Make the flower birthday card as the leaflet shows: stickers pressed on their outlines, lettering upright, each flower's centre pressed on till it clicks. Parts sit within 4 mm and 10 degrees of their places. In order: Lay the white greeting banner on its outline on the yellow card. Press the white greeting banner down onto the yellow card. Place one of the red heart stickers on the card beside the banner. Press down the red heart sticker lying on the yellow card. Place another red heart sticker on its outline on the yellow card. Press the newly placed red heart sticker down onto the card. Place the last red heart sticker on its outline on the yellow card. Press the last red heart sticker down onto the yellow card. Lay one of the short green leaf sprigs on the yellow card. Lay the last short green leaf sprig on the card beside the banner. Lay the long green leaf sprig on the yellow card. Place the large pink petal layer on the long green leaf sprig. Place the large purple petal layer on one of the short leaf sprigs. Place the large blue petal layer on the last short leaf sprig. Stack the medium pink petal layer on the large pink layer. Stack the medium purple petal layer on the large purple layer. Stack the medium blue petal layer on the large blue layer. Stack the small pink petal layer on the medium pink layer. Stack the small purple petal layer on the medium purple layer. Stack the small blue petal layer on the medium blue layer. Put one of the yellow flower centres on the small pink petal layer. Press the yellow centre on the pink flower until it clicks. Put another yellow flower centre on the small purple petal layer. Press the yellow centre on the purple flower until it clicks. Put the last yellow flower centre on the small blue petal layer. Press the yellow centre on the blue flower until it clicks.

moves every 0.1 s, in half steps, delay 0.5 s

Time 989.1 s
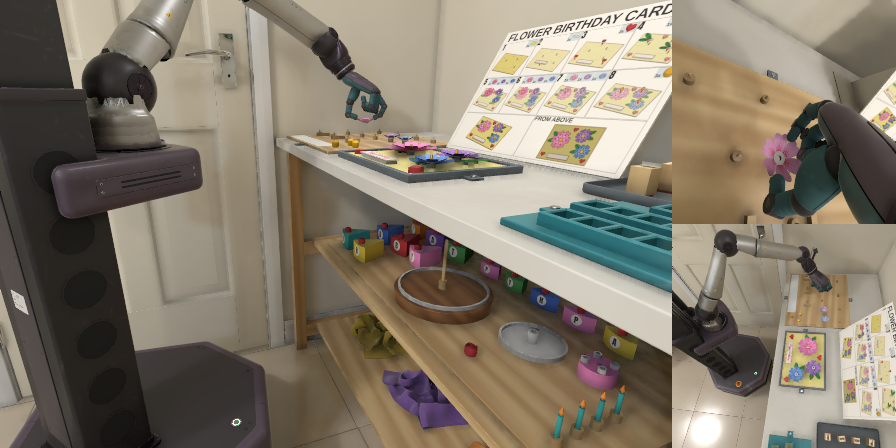C518 R520516533500600500600500497027t517517607i516574609m506544568r490541561l478540555e430427477

R527498365500482500500
R526498367500482500500
R527498365500482500500
R526498367500482500500
R526498367500482500500
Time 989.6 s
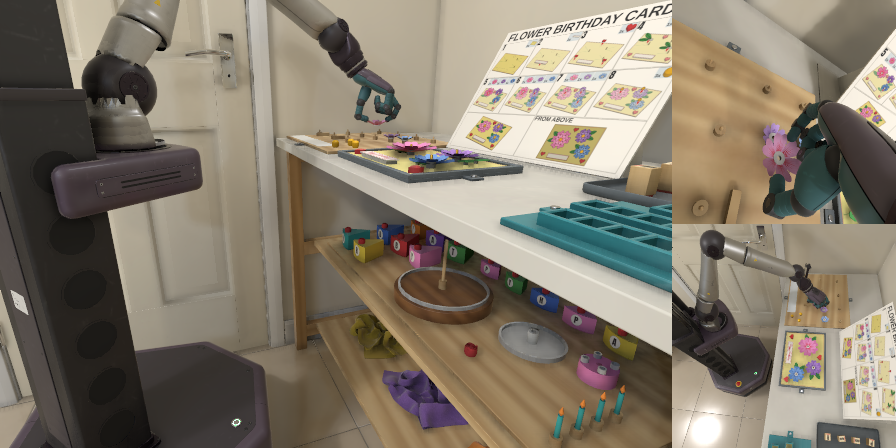C518 R526517505500600500600500510027t517517607i516574609m506544568r490541561l478540555e432419460

R526500372500482500500
R523502379500484500500
R520510395500486500500
R515520417501490498500
R510522443500492500500
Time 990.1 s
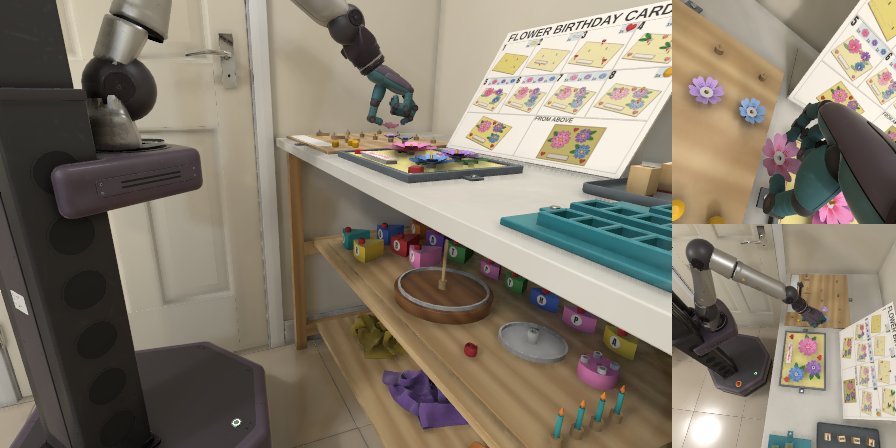C518 R532517476500600500597500523027t517517607i516574609m506544568r490541561l478540555e437416440

R505514469
hold
hold
hold
hold
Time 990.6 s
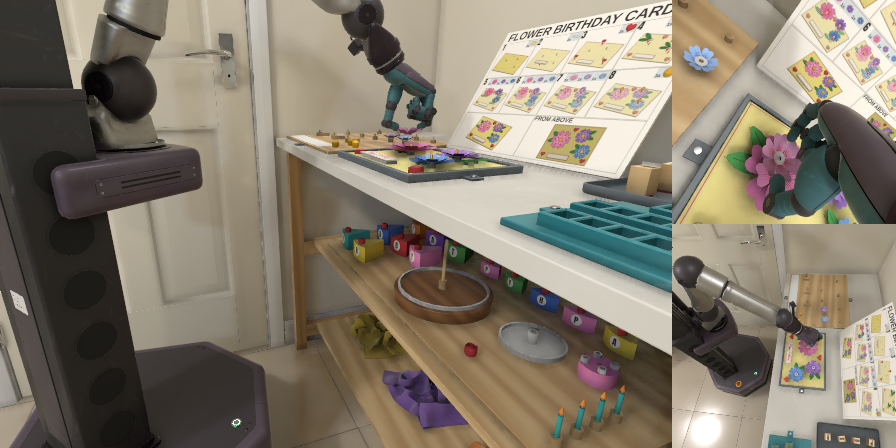C518 R536519454500600500594500533027t517517607i516574609m506544568r490541561l478540555e441417423

hold
R497500501
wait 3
R498500499501496498500
R498502499501492498500
R499506497
R499510497
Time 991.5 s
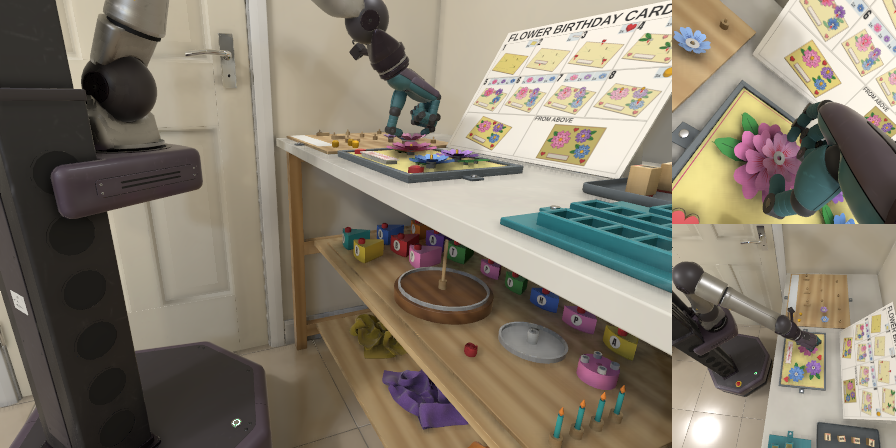C518 R536520451500600500594500535027t517517607i516574609m506544568r490541561l478540555e441418422

R498512499
R498514499
R498512499
R498508499
R498504499
